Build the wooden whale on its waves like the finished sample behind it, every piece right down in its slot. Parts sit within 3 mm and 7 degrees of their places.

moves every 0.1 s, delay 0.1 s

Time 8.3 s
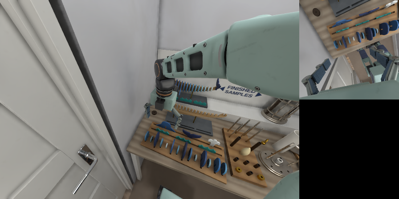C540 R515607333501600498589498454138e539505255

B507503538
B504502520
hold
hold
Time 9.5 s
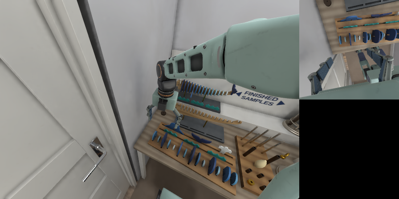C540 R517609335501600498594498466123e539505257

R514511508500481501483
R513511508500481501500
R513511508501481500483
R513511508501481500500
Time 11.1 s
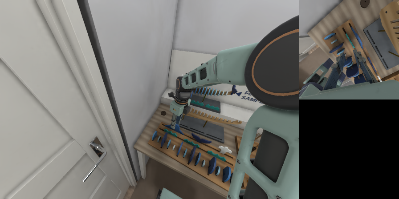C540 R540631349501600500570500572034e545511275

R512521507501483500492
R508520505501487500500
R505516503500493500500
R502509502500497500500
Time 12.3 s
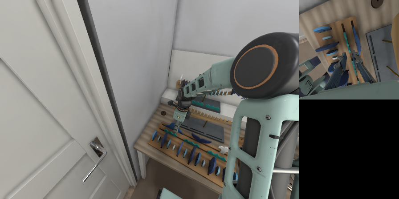C540 R545648352500600500551500586022e549517287

R500534499
R500527499
R500518500501500500479
R500509500
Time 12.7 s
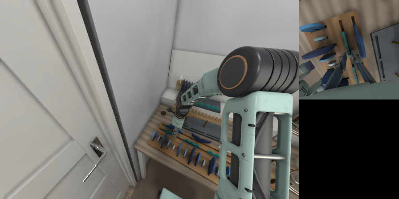C540 R545662351500600500551500586021e550523295

R500503500
hold
hold
R500500500
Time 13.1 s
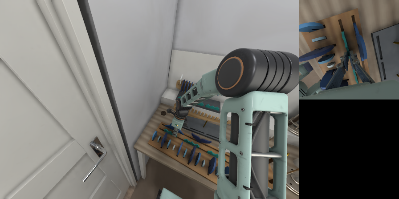C540 R545663351500600500551500586007e550524296

R500497500
R500490500
R501480500
R502465501
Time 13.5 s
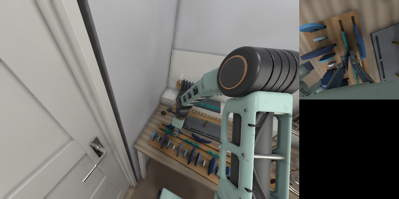C540 R545660351500600500551500586007e550523295

R504452503
R508449507
R514454511499499500500
R522472518499497500500
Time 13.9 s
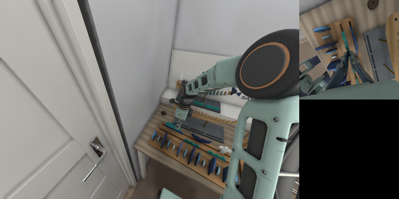C540 R548640354500600501551499586007e550516285

R528494522499497500500
R532517525500497500500
R533533526500497500500
R531541524501497499500
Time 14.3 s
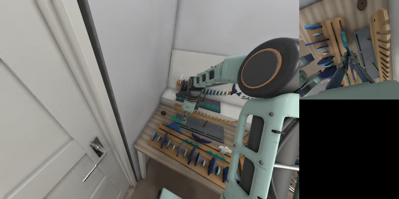C540 R560640363500600499547501588007e555519289

R527542521501498499500e512528529
R519533515e508522522
R512522510501499500500e506515514
R506510505
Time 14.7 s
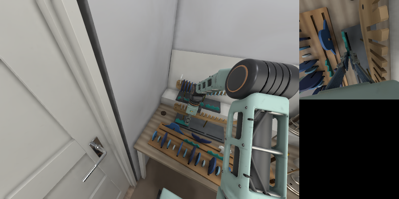C540 R570656371500600499545501589007e561531301

R502503501
hold
hold
R499504499
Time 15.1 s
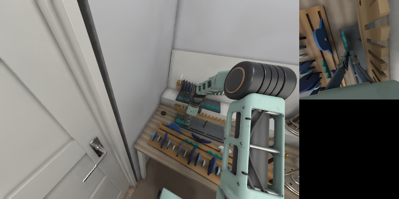C540 R571657372500600500544500590007e562533303

R499509499499500500500
R499511500
R500509501
R500508500
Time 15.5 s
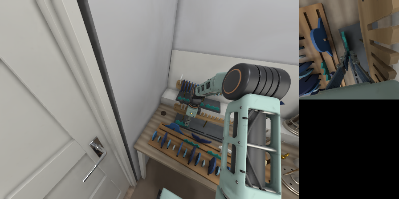C540 R571661372500600499544501590007e562534304

R500508500
R500505500
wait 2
R500500500
hold
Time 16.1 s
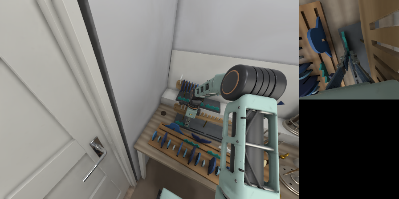C540 R571663372500600499544501590007e562536306

hold
hold
R500501500500500500512
hold
hold
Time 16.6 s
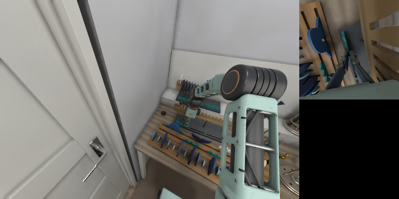C540 R571663372500600499544501590007e562536305

hold
R500497500
R500492500
R500483497
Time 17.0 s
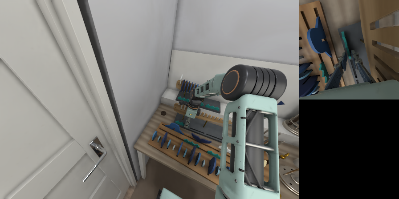C540 R571663372500600499544501590019e562536305

R500471491
R500464483500501500500
R499465472500502500500
R498471463500502500500
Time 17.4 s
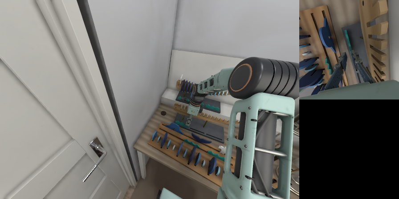C540 R571651368500600500545500589019e561528298

R499478456500503500500
R499486454499503500503
R499493454499503500500
R499497459499503500500
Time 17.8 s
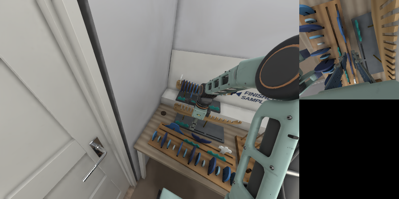C540 R570641350501600501549499587020e558516282

R499499471
R499500483499501500500
hold
hold
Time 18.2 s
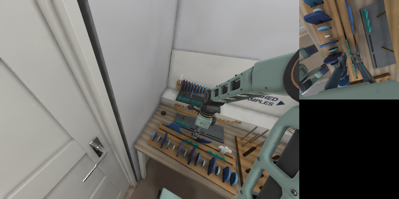C540 R570641337501600500551499586022e556511273

hold
R500506500
R501513500
R501523500
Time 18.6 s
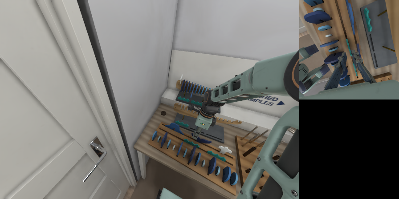C540 R570641337501600500551500586022e556511273

R501532501
R500538500
R500537500
R500527500
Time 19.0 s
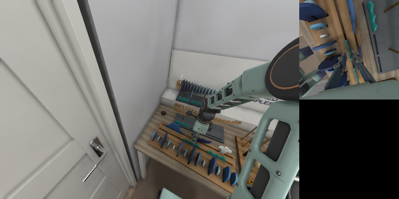C540 R570654337500600499551500586022e559516282

R500518500501500501478
R500509500
R501504500
hold
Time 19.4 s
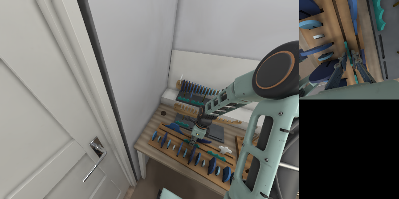C540 R570663337500600500551500586015e562520288

hold
R500499500
R500497500
R500491500
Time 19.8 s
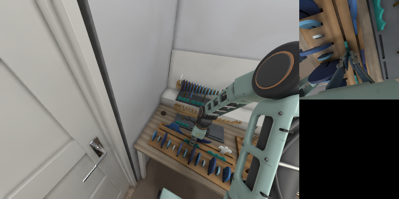C540 R571663337500600500551500586007e562520288

R501484501
R503472503
R506462508
R512461517499498500500
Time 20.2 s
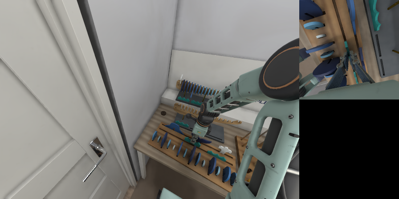C540 R571656337500600500551500586007e561517283

R518467526499497500500
R524477534499497500500
R527489537500497500500e510514520
R527505536500497500500
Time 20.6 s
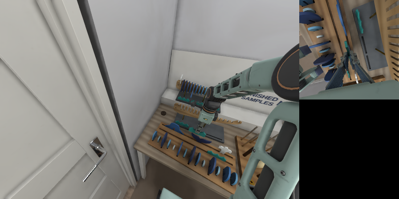C540 R578642348500600499548501587007e562516281

R523519532500497499500
R517532523501497499500
R510538514
R505532507
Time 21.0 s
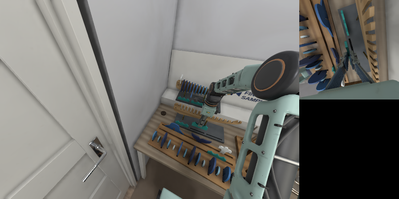C540 R588648360500600498545502590007e568526293

R502521503
R500509500
hold
hold
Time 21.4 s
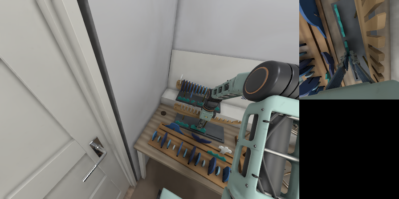C540 R589658363500600499544501590007e571531298

R500500500
R500501500
R500503500501500500500
R500506500502500499500
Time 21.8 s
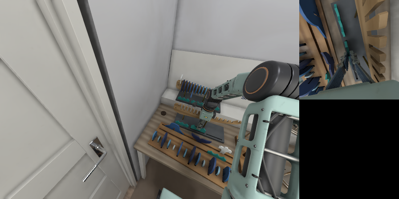C540 R589659362500600499544500590007e571531298

R500508500
R500509500
R500508500
R500507500
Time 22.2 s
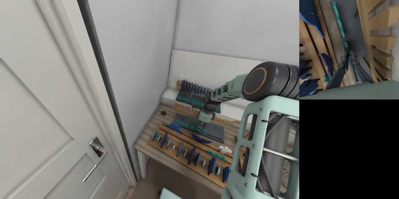C540 R589662362501600501544498590007e571532299

hold
R499502500
hold
hold
R500500500
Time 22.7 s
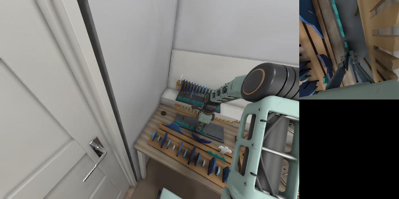C540 R589663362501600501544498590007e571533299

hold
hold
hold
R500500500500500500512
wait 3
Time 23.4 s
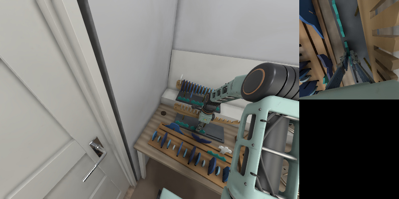C540 R589663362501600501544498590015e571533299

R500498500
R500492500
R500483498
R501469493
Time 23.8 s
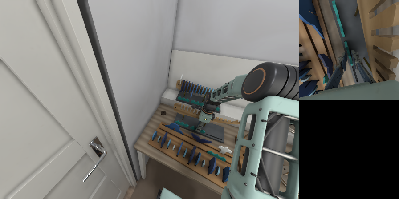C540 R589662362501600501544498590019e571532299

R504461485
R508464473499501501500
R511473463499502501500
R513481456499503500500
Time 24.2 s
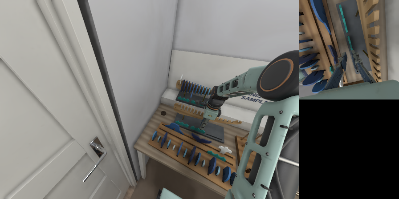C540 R591647356501600501545498589019e569523289

R513489453499503500503
R513496452499503501503
R514500452499503501500
R513503454499502500500
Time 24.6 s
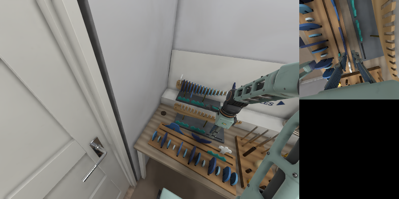C540 R597642336500600501549499587022e568514274

R511504459499502500500
R508503470
R506502483499501500500
hold
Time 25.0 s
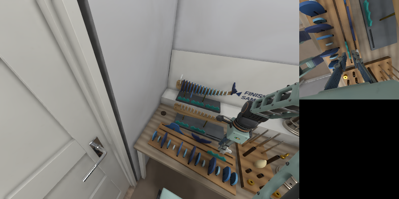C540 R602643319500600501551499586022e567511266

hold
hold
hold
R500505500
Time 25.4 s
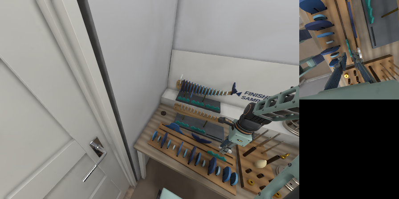C540 R603643317500600500551500586022e567510266

R500511499
R500520499
R500528500
R501533500
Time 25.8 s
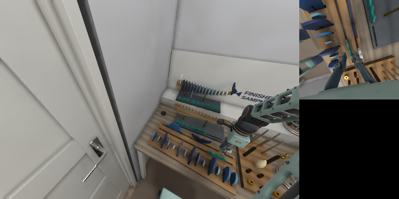C540 R603648317500600500551500586022e570512268

R501533500
R500526500
R500516500500500500478
R500508499
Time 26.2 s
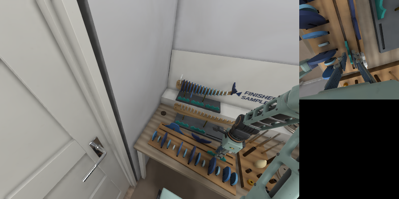C540 R603661317500600500551500586022e576518276

hold
R500501500
R500500500
R500499500
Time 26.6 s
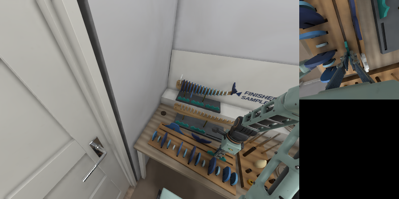C540 R603663317500600500551500586007e577519277

R500497500
R500490500
R500481501
R501466503
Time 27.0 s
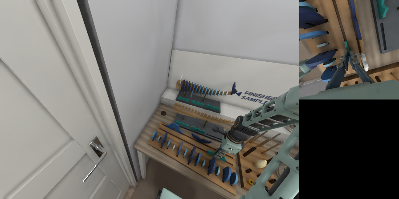C540 R603662317500600500551500586007e576518276

R503455506
R506452514500499500500
R509459524499498500500
R513476536499497500500
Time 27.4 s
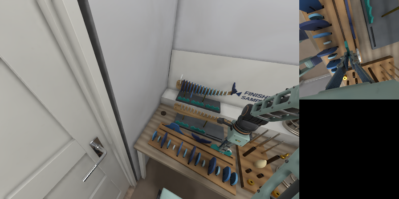C540 R604644320500600500551500586007e569512268

R517494545500496500500
R518513547500496501500
R517525545500497500500e520528539
R514536537501498499500
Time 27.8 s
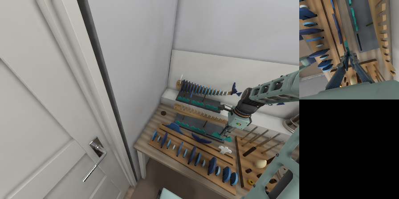C540 R611640337499600499547502588007e575518277

R510542528501498499500
R506536515
R502524506
R500511501
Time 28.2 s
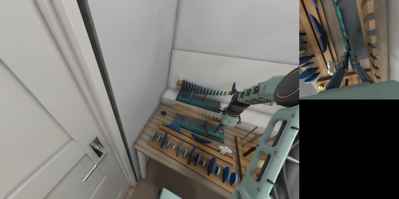C540 R615656349500600498544502590007e581530290

hold
hold
R500500500
R500501500
R500504500
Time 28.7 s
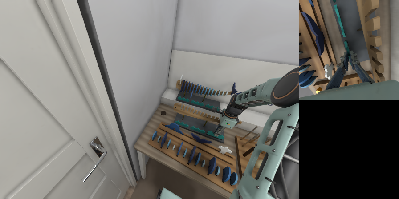C540 R615658350500600499544501590007e582531291

R500507500501500500500
R500508500
R500508500
R500508500
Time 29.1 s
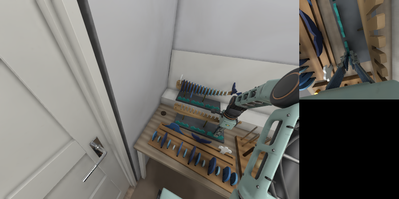C540 R615661350500600500544500590007e583532292

R500507500
R500504500
hold
hold
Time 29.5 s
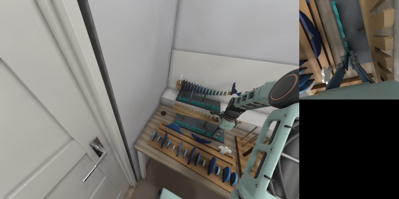C540 R615663350500600500544500590007e584533293

R500500500
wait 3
R500500500500500500512
hold
hold
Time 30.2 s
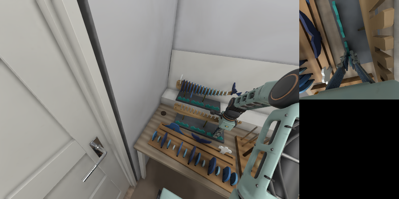C540 R615663350500600500544500590012e584533293

hold
R500497500
R500491500
R499480499
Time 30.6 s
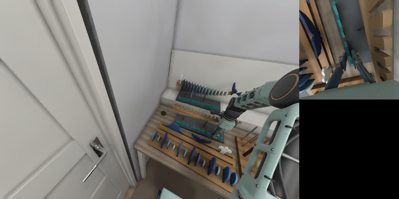C540 R615662350500600500544500590019e584533292

R495465497
R488456493500501500516
R477460485
R466469478499501500532
